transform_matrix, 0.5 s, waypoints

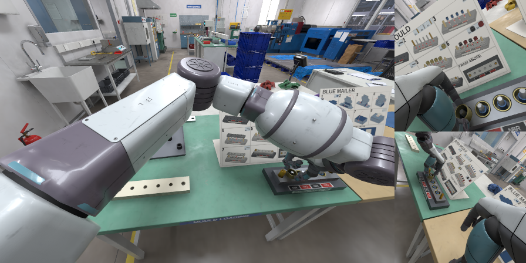R 777 -586 1033, 0 1 -100, 35 94 1, 45, tips 21 13 153, 21 103 155, 9 54 93. L 656 -172 922, 1 0 -100, -74 -67 -1, 16, tips 21 -32 153, 23 -81 155, 9 -55 79. Base. Head 26 39. Camera 222 37 1374, 70 33 -64, 43 -90 0
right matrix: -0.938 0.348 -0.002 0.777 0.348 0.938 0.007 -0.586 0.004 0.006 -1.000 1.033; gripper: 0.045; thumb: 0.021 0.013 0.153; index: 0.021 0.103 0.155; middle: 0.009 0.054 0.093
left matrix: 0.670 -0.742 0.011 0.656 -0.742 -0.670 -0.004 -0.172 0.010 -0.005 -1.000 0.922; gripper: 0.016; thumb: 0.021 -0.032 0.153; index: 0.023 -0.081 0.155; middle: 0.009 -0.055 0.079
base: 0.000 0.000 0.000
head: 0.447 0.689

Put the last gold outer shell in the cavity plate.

left matrix: 0.742 -0.670 0.009 0.656 -0.670 -0.742 0.006 -0.172 0.003 -0.010 -1.000 0.918; gripper: 0.001; thumb: 0.023 -0.043 0.151; index: 0.024 -0.070 0.152; middle: 0.009 -0.056 0.078
